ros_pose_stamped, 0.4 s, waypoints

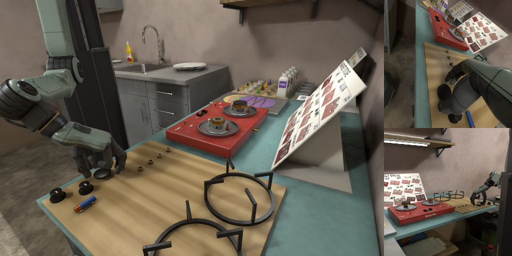R 485 112 32, 0 -1 -100, -3 100 -1, 61, tips 20 16 149, 31 97 150, 9 96 150, -13 48 80. Base. Camera 1005 258 373, -88 21 -43, 26 97 -4
pose: {position: {x: 0.4850, y: 0.1119, z: 0.0318}, orientation: {x: 0.016, y: -1.000, z: 0.004, w: 0.002}}
gripper: {position: 0.0610}
thumb: {thumb_x: 0.0197, thumb_y: 0.0164, thumb_z: 0.1488}
index: {index_x: 0.0306, index_y: 0.0968, index_z: 0.1505}
middle: {middle_x: 0.0085, middle_y: 0.0963, middle_z: 0.1497}
ring: {ring_x: -0.0134, ring_y: 0.0484, ring_z: 0.0799}
base: {forward: 0.0000, left: 0.0000, turn_left: 0.000}

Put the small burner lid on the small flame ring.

pose: {position: {x: 0.4849, y: 0.1115, z: 0.0278}, orientation: {x: 0.016, y: -1.000, z: 0.002, w: 0.001}}
gripper: {position: 0.0603}
thumb: {thumb_x: 0.0198, thumb_y: 0.0178, thumb_z: 0.1488}
index: {index_x: 0.0306, index_y: 0.0947, index_z: 0.1505}
middle: {middle_x: 0.0085, middle_y: 0.0948, middle_z: 0.1497}
ring: {ring_x: -0.0134, ring_y: 0.0478, ring_z: 0.0796}
base: {forward: -0.0001, left: 0.0000, turn_left: 0.000}
